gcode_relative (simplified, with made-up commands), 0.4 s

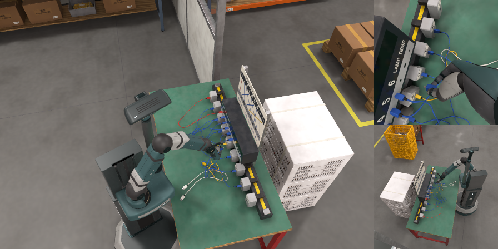R 33 595 162, -43 74 -51, 55 -24 -80, 2, tips 16 35 124, 16 58 126, 7 46 62. Base. Camera 855 -146 1874, -52 31 -80, 54 84 -2

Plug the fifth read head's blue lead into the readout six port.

G91 G1 X4.2 Y45.6 Z-8.7 A2.3 B4.5 C-7.8 S0.2
M100 (thumb) 1.9 7.9 -3.8
M100 (index) 2.5 -7.9 -4.0
M100 (middle) 0.0 -1.1 1.0
